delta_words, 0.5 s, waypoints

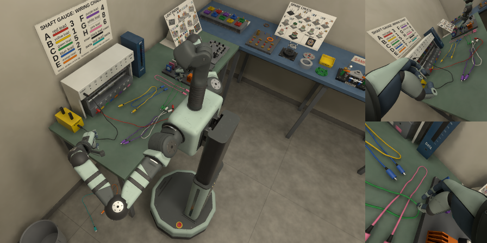R 67 1200 1327, -8 99 -10, -76 0 65, 6, tips 13 26 104, 13 52 105, 5 37 62, -8 34 55. L -328 1005 642, 18 91 37, 21 33 -92, 14, tips 14 -21 90, 14 -58 92, 5 -37 62, -8 -34 56. Base. Camera 2106, 7 79 62, 100 -8 0

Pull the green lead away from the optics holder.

R left 6 down 32 away 2 tipaway 1 tipright 1t500500500i500500500m500501500r500500500 L right 0t500500500i500500500m501500500r500500500 B500500500
